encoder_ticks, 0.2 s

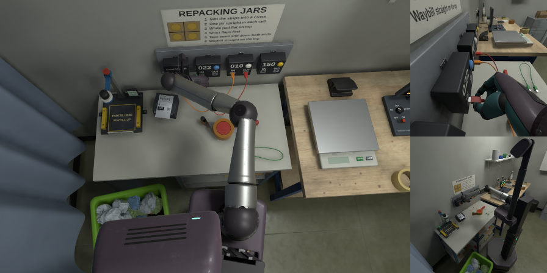R joints -5 86 70 62 62 -97 -7, 683 229 226, 59 3 -81, -4 -100 -6, 2, tips 12 36 123, 16 61 126, 7 45 63, -10 43 56, -22 42 51. Torso joints 865. Base. Camera 19 106 1353, 31 5 -95, 15 -99 0
1989,3024,2841,2752,2759,940,1970,2,12,36,123,16,61,126,7,45,63,-10,43,56,-22,42,51,865,0,0,2048

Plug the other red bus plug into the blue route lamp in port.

1990,3025,2840,2755,2757,943,1973,5,12,33,123,16,63,126,7,45,63,-11,42,56,-22,42,50,865,0,0,2048
